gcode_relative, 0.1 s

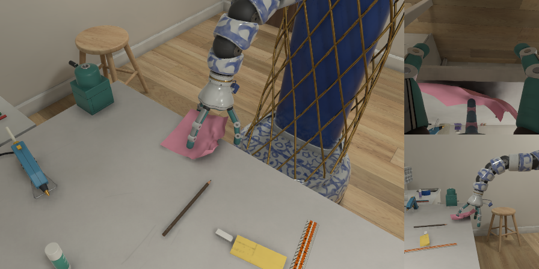R 609 -32 -12, 30 2 -95, 43 89 16, 142, tips 0 -79 147, 69 40 147, -70 40 146. Camera 1129 370 618, -56 -46 -69, -64 77 1

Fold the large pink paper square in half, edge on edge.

G91 G1 X-0.1 Y0.8 Z2.4 A-0.4 B1.6 C0.0 S141.9
